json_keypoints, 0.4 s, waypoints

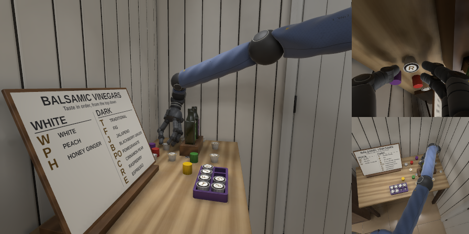R 1057 -207 874, -14 48 -86, -99 -5 13, 49, tips 0 -37 177, 15 35 178, -15 35 178. Base. Camera 336 425 1145, 71 -69 -15, -70 -72 0
{"arm": {"points": [1074.0, -265.0, 977.9, 1091.6, -205.4, 869.6, 1022.9, -208.8, 878.8], "thumb": [0.0, -36.7, 176.8], "index": [15.2, 35.3, 178.0], "middle": [-15.2, 35.1, 178.0]}, "base": [0.0, 0.0, 0.000]}

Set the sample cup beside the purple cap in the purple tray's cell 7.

{"arm": {"points": [1073.5, -262.1, 976.3, 1084.8, -202.7, 868.9, 1028.9, -205.5, 876.3], "thumb": [0.0, -33.1, 175.8], "index": [15.2, 32.9, 178.0], "middle": [-15.2, 32.7, 178.0]}}
